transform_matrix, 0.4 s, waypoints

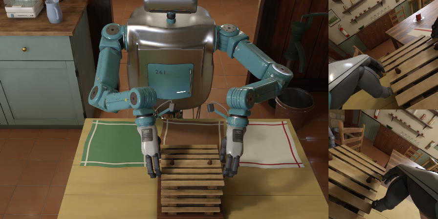R 667 -45 969, 1 22 -98, 100 -8 -1, 63, tips 13 7 124, 21 85 125, 4 83 125. L 668 164 968, 1 -20 -98, -100 -7 0, 46, tips 14 -16 124, 20 -80 126, 4 -74 125. Base. Camera 1398 -27 1779, -78 0 -62, 0 100 0
right matrix: 0.076 0.997 0.012 0.667 0.974 -0.077 0.215 -0.045 0.216 -0.005 -0.976 0.969; gripper: 0.063; thumb: 0.013 0.007 0.124; index: 0.021 0.085 0.125; middle: 0.004 0.083 0.125
left matrix: 0.073 -0.997 0.011 0.668 -0.976 -0.074 -0.204 0.164 0.204 0.004 -0.979 0.968; gripper: 0.046; thumb: 0.014 -0.016 0.124; index: 0.020 -0.080 0.126; middle: 0.004 -0.074 0.125
base: 0.000 0.000 0.000

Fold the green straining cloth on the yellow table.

right matrix: 0.073 0.997 0.010 0.659 0.974 -0.074 0.215 -0.072 0.215 -0.006 -0.977 1.001; gripper: 0.067; thumb: 0.015 0.006 0.124; index: 0.021 0.088 0.125; middle: 0.004 0.088 0.125
left matrix: 0.067 -0.998 0.010 0.660 -0.977 -0.068 -0.204 0.182 0.204 0.004 -0.979 1.005; gripper: 0.064; thumb: 0.016 -0.006 0.125; index: 0.021 -0.088 0.126; middle: 0.004 -0.088 0.126
